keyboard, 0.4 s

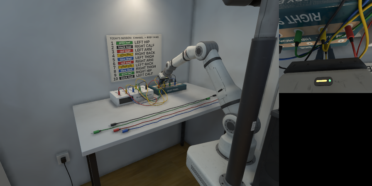R 177 348 1287, -29 75 59, -90 0 -44, 13. Base. Camera 427, -1 32 95, 100 4 0

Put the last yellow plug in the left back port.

> f11 x13
